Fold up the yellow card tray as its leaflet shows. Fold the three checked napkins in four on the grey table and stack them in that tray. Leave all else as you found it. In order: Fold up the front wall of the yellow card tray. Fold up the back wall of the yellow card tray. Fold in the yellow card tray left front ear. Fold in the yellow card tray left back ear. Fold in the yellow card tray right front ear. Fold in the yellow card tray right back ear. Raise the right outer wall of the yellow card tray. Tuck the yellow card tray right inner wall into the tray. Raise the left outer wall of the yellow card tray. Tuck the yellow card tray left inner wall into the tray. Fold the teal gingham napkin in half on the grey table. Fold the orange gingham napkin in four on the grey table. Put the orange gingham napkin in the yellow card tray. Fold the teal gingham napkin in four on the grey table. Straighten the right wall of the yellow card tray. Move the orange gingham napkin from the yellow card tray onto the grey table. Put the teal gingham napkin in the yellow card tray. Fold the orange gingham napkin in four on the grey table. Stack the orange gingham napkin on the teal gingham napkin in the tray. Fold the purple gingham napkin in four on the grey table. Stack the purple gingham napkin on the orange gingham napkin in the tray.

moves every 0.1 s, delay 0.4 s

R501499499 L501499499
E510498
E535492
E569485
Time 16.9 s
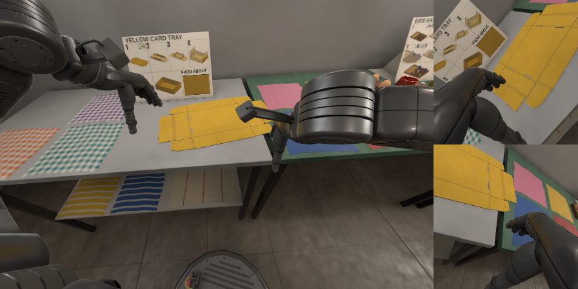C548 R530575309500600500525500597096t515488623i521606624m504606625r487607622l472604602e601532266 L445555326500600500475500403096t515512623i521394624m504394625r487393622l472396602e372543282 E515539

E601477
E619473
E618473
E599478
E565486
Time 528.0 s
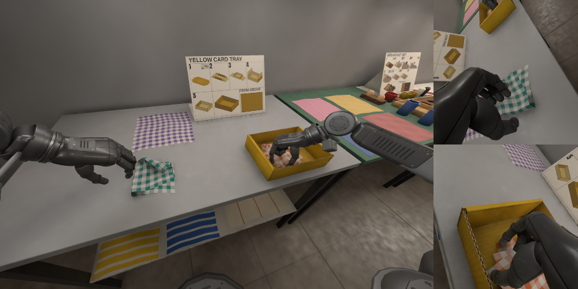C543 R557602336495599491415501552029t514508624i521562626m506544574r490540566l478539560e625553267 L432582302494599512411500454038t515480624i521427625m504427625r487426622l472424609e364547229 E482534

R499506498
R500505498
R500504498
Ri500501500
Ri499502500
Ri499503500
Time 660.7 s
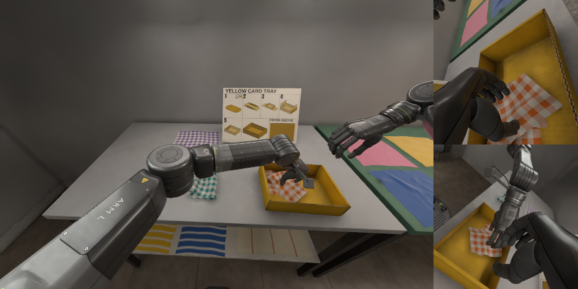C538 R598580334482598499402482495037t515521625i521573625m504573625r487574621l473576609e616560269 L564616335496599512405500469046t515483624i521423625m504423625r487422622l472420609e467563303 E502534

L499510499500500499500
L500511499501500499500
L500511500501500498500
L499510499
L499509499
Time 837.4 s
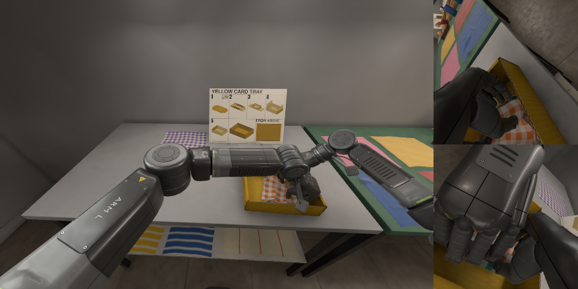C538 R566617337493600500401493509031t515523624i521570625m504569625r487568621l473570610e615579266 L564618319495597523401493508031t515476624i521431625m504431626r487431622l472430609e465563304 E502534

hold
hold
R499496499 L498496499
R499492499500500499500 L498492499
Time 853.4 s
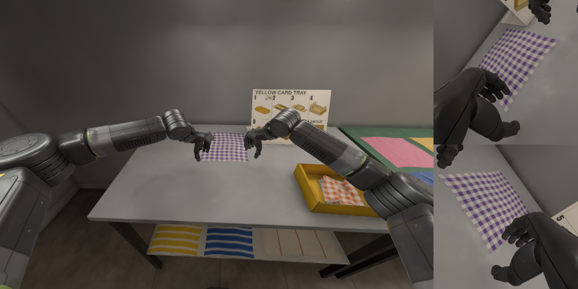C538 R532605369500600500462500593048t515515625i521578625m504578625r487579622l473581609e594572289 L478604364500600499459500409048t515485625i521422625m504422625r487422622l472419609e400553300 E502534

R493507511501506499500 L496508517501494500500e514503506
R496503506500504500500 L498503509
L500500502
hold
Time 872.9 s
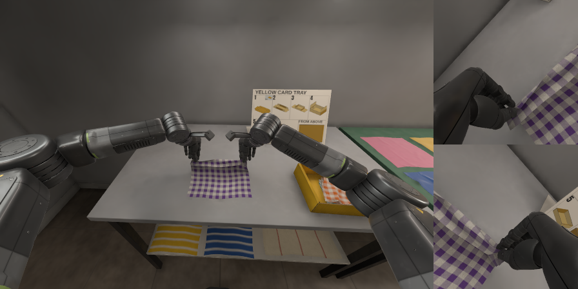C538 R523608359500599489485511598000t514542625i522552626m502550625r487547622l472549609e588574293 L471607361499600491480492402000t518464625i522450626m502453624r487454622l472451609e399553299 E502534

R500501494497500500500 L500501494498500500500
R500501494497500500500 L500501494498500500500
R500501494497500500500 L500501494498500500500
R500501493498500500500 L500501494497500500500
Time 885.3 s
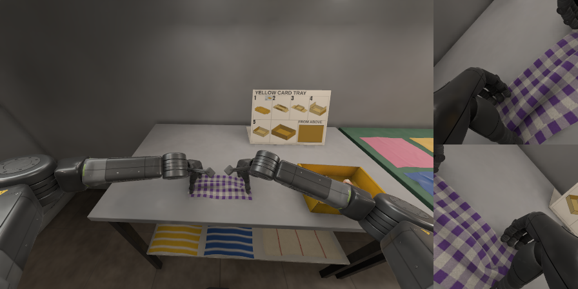C538 R521626346500600500486500599072t509485621i521572625m504572625r488572622l472575609e595586284 L472626345500600501480501402065t510508624i522428625m504428625r487428622l472425609e393563296 E502534

R500493499 L499495499
R499492499t500499500 L499494499
R499494499 L500494499
R500497499
hold
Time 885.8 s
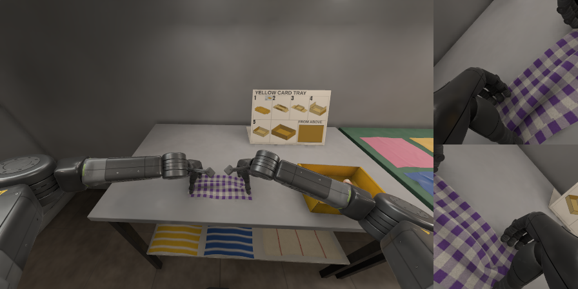C538 R522625346500600500486500599073t509484621i521572625m504572625r488572622l472575609e595586284 L472625345500600500480500402065t510508624i522428625m504428625r487428622l472425609e393563296 E502534

hold
hold
R500499498t506513504i500504500m500504500r500504500l500504500 L500499498t505495501i499497500m500496500r500496500l500496500
R500499496t506519504 L500499497t505490501
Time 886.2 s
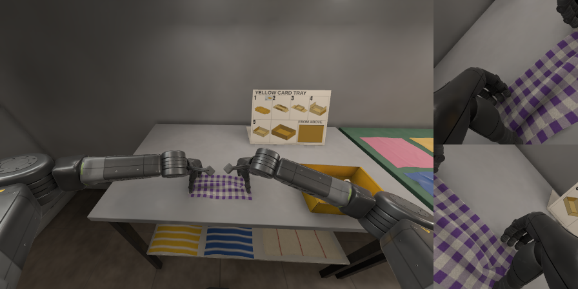C538 R521623346500600500485500599074t509483621i521572625m504572625r488572622l472575609e595585285 L472624345500600500480500402065t510508624i522427625m504428625r487428622l472425609e393562296 E502534

R501499494t505520503l500503500 L499498495t504488500
R501498492t502514500 L499498494t501490500i500499500
R501498491t501511500 L500498493t501490500
R500498491t500512500 L500498493t500488500
R500499491t500505500i500498500m500499500 L499499493t500496500i500502500m500501500
R501499492t501515499i500492499m500496499 L499499493t501485498i500508498m500505499
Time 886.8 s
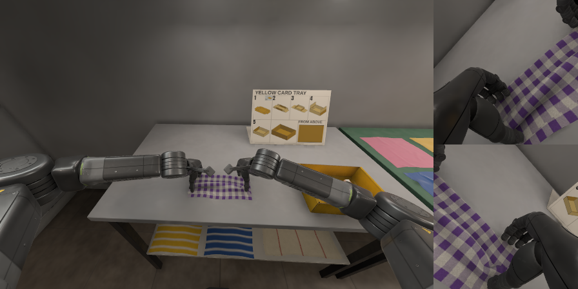C538 R522624345500600500486500599061t514500625i521576625m504576625r488576622l472578609e595585284 L472624344500600500480500402059t514498625i521425625m504424625r487424622l472422609e392562295 E502534

R501500492t500504500i500501500m500501500 L499500493t500496500i500499500m500500501
R501501493t500510499i500497500m500499500 L500501495501500500500t500490499i500502500m500501500
R500502495t499498500i500505500m500502500 L500502497t499502500i500495501m500497500
R500503498m500501500 L500502498
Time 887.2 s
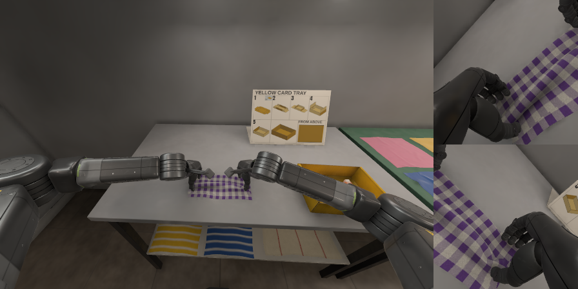C538 R522623342500600501486500599047t515513624i521576625m504576625r488576622l472578609e596585283 L472623342500600500480500402047t515487625i521425625m504424625r487424622l472421609e391562295 E502534

Ri500503500
hold
hold
hold
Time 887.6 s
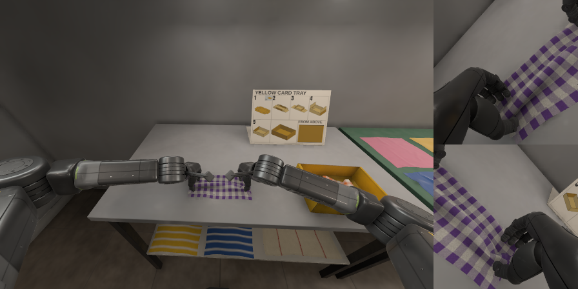C538 R522624340501600501486500599037t515522624i521573625m504575625r488576622l472578609e597586282 L472624340500600501480501402037t515478624i521427625m504426625r487424622l472421609e391563294 E502534

R500500499 L500500499
R500501499 L500501499
R500502499 L500502499
L500502500
R500500499 L500502500
R500500499 L500502499
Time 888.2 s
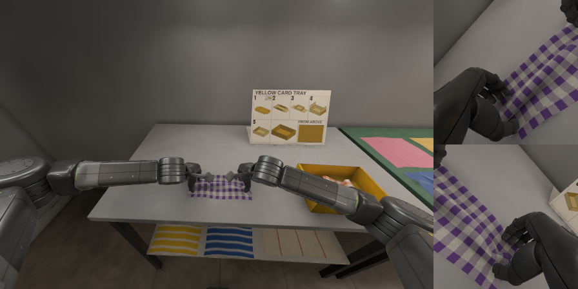C538 R522625340500600500485500599043t515518624i521576625m504576625r488576622l472578609e597586282 L471625340500600501480501402043t515482624i521424625m504424625r487424622l472421609e391563294 E502534

R500501499 L500503499t500500501
hold
R501501499 L500502499
Lt501501500
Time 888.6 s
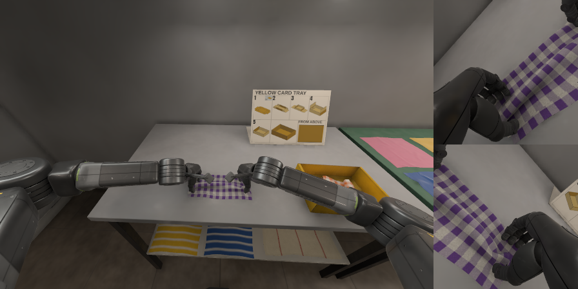C538 R522625340500600500485500599043t515518624i521576625m504576625r488576622l472578609e597586282 L471626340500600501480501402043t515482624i521424625m504424625r487424622l472421609e391564294 E502534

Rt501499500 Lt502501500
R500501500501500500500
Rt500498501
R500501499m500500501
hold
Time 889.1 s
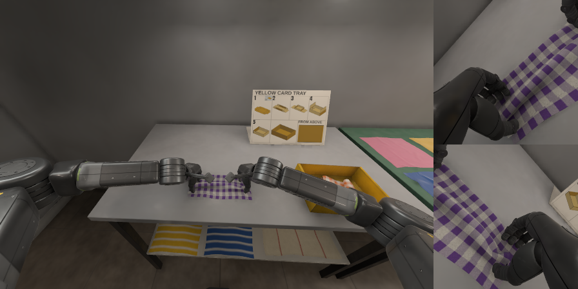C538 R522626340500600500485500599042t515519624i521576625m504576625r488576622l472578609e597587282 L472626341500600501480501402043t514482624i521424625m504424625r487424622l472421609e391564295 E502534

hold
Lt502501501
Rt499489500
Rt497481501 Lt503501501
Lt503501500
Rt498483499
Rt498486497m500500499
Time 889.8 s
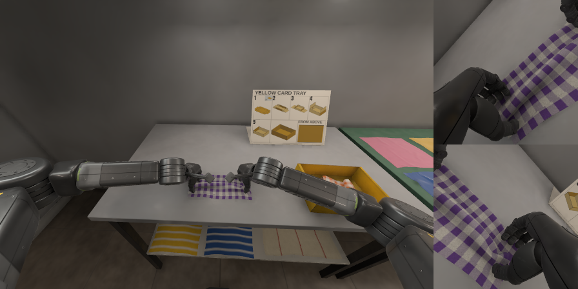C538 R522626340500600501485499599043t515518625i521576625m504576626r488576622l472578609e597587282 L472626341500600501479501402043t514482624i521424625m504424625r487424622l472421609e391564295 E502534

hold
hold
hold
hold
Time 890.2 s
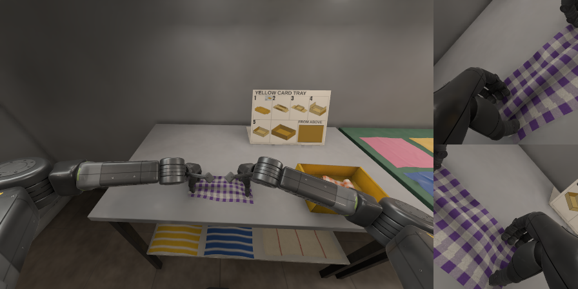C538 R522626340500600501485499599060t512501626i521575625m504576626r488576622l472578609e597587282 L472626341500600501480501402043t515482625i521424625m504424625r487424622l472421609e391564295 E502534

hold
Lt499512500
Lt497520500
hold
Lt498513500
hold
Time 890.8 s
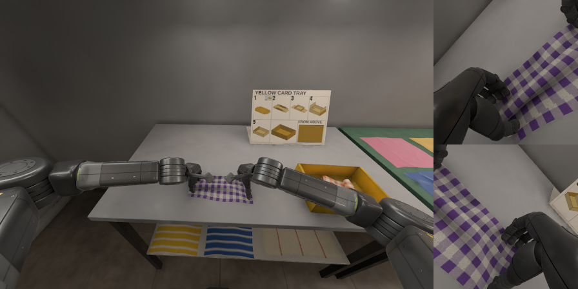C538 R522626340500600501485499599071t511490623i521575625m504576625r488576622l472578609e597587282 L472626341500600501479501402044t516482624i521424625m504424625r487424622l472421609e391564295 E502534

hold
hold
hold
hold
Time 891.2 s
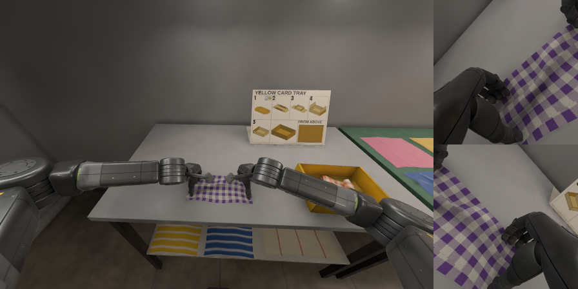C538 R522626340500600501485499599071t511490623i521575625m504576625r488576622l472578609e597587282 L472626341500600501480501402060t513499625i521425625m504424625r487424622l472421609e391564295 E502534

R501494499 L499495498
R501486499 L499488498
R499477500500498500500 L499479498501501500500
R498475500500497500500 L499476498501503500500
R498482500500497500500 L499482498
L500492499
hold
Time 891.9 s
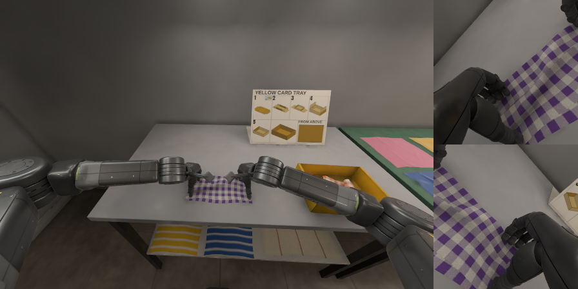C538 R522624340500600501485499599071t511490623i521575625m504576625r488576622l472578609e598586282 L472624340500600501480501402063t513502625i521424625m504424625r487424622l472421609e391563294 E502534

R500499499t503502501r500499500l500499500 L500499499t502502500i500501500r500501500
R498497501500496500500t504509501i500498500m500498500r500498500l500498500 L500497498500504501500t502496500i500502500m500503501r500502500l500503500
R496493505500490500500t504514501 L500493496501510502500t502490500
R494491508500486500500t502512500 L499492495501514502500m500502500l500502500
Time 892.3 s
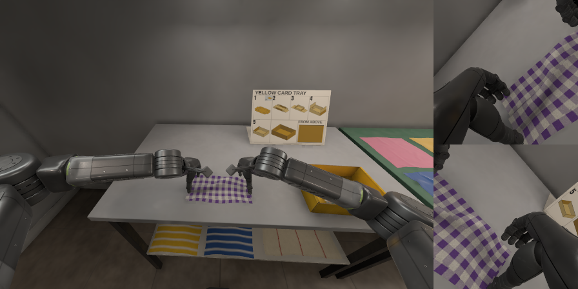C538 R522617340500600501482499598071t511490623i521575625m504576625r488576622l472578609e598583284 L471617340500600502477502403064t513503625i521424625m504424625r487424622l472421609e389560294 E502534

R493491508500484500500t500510500 L498493494501515502500t500491499
R493492507500484500500t500512500 L498494494501515502500t500491500
R493492507500484500500t500513500 L497494494502515502500t500489500
R493492507500484500500t500512500 L497494494502515502500t500495500i500503500m500501500
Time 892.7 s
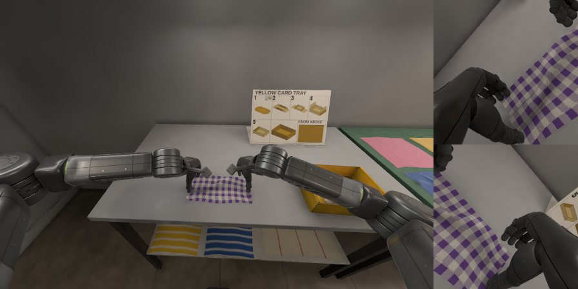C538 R521617340500600501479499598064t514495625i521575625m504575625r488575622l472577609e597582284 L471617340499600502474501404061t514501625i521426625m504425625r487425622l472423609e389559293 E502534

R493492507500484501500t500509499i500495500m500497500 L497495493501515503500t501484498i500509499m500505499
R493492507500484501500t500502500i500500501m500500501 L498494493501515503500t500496500i500499500m500500501
R493492508500484500500t500507499i500497500m500499500 L498494493502515502500t501489498i500503499m500502499e492492493
R492493507500484500500t499500500i500502500m500501500 L498494493502515502500t500503500i500495500m500497500
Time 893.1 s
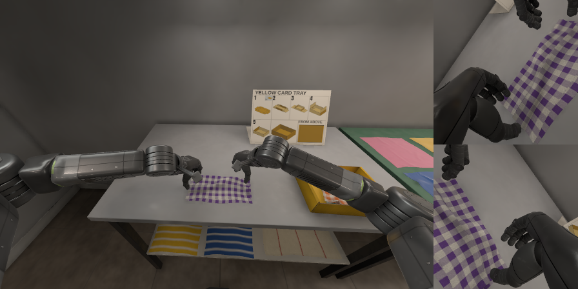C538 R518613344500600501456500590046t515513625i521574625m504574625r488574622l472577609e597580285 L470614338496600504452502412046t515487625i521426625m504426625r487426622l473424609e385558290 E502534

R492493507500484500500i500502500m500501500 L497495494501515502500m500498500
R489495505500484500500t500498500 L497495494501515502500t499505501
R484498503500484500500 L497495494501515502500
R480501501500484500500 L499496494501515502500
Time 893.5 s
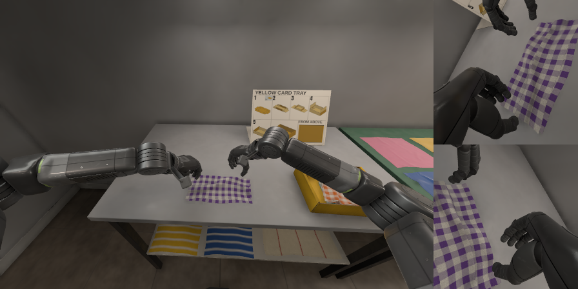C538 R515610348500600500437500577037t515520624i521572626m504573625r488574622l472577609e595578287 L469612335494600507435502424033t515477624i521429625m504428625r487426622l473424609e382555287 E502534

R479502501500484500500 L501498495501515502500
R479502501500484500500e481498510 L503500495502515501500
R479502501500484500500 L503501495502515500500
R479501501500484500500 L503502496502515500500
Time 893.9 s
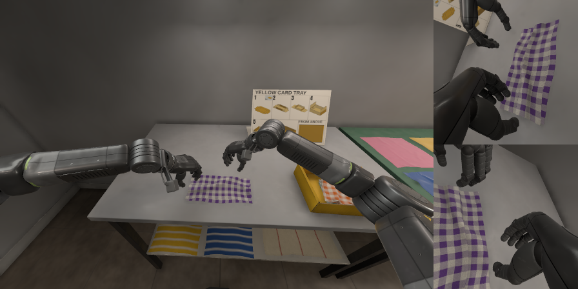C538 R510609350500600500421500561038t515521624i521574626m504573625r488574622l472577609e591577290 L468610333493599511420501440038t515480624i521427625m504426625r487426622l473424609e379553285 E502534

R479502501500484500500 L504503496502515501500
R479501502501485501500 L504502496502515501500
R479502501501484501500 L504501496501515501500
R477503500500486500500 L504501497501515500500
